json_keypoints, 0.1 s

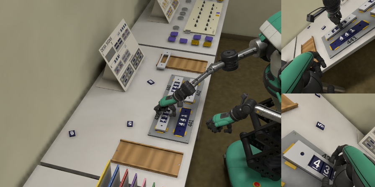R 676 127 809, -1 -1 -100, 97 -24 0, 24, tips 16 19 107, 16 74 107, 6 43 74, -10 40 66, -21 39 59. L 433 321 891, 0 -1 -100, -97 24 0, 30, tips 16 -16 107, 16 -78 108, 6 -43 74, -10 -40 66, -21 -39 60. Base. Camera 755 1489 2023, 3 -79 -62, -100 -4 0
{"right": {"points": [676.6, 127.7, 928.9, 654.4, 132.2, 809.0, 697.3, 121.5, 808.8], "thumb": [16.1, 19.4, 106.7], "index": [16.4, 73.9, 107.3], "middle": [6.4, 43.5, 73.6], "ring": [-9.9, 40.4, 65.9], "little": [-21.2, 38.8, 59.4]}, "left": {"points": [433.5, 321.9, 1010.6, 409.2, 326.6, 890.6, 457.6, 314.7, 890.6], "thumb": [15.8, -15.9, 106.9], "index": [16.1, -77.9, 107.7], "middle": [6.5, -43.4, 73.9], "ring": [-9.5, -39.9, 65.7], "little": [-21.4, -38.7, 59.7]}, "base": [0.0, 0.0, 0.000]}

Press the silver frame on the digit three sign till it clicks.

{"right": {"points": [676.9, 127.8, 926.4, 654.9, 132.3, 806.5, 697.3, 121.7, 806.3], "thumb": [16.2, 19.7, 106.6], "index": [16.5, 74.6, 108.3], "middle": [6.4, 43.5, 74.7], "ring": [-9.9, 40.0, 66.3], "little": [-21.3, 39.4, 59.8]}, "left": {"points": [433.5, 321.8, 1010.6, 409.2, 326.6, 890.6, 457.6, 314.6, 890.7], "thumb": [15.8, -15.1, 107.1], "index": [16.0, -78.1, 107.7], "middle": [6.5, -43.9, 73.6], "ring": [-9.6, -40.4, 65.4], "little": [-20.8, -38.8, 59.0]}}
